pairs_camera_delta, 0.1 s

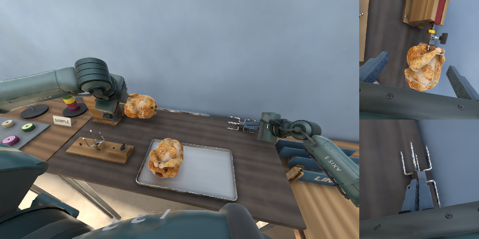R 308 26 622, -40 -4 92, 19 -98 4, 3. L -220 -60 504, -16 17 97, 18 -96 20, 108. Base. Camera 476, 0 -75 -67

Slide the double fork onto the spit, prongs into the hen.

R: position x=-3 y=-11 z=-12 rotation rx=+0.0 ry=-0.2 rz=-0.2 grip=-3 | L: position x=+0 y=+0 z=+0 | base forward=+0 left=+0 turn_left=+0.0
